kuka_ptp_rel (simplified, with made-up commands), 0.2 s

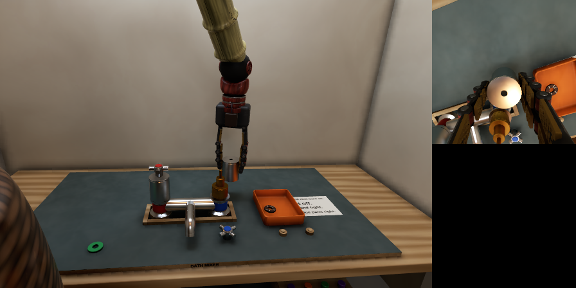R joints 19 53 26 58 0 42 164, 720 -238 124, 1 0 -100, -5 -100 0, 51. Torso joints 417. Base. Camera -3 -287 448, 93 12 -34, 14 -99 3

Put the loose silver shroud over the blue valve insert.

PTP_REL {A1 0.12, A2 -5.89, A3 0.78, A4 4.30, A5 0.00, A6 0.84, A7 -0.11}
GRIP(41.7)
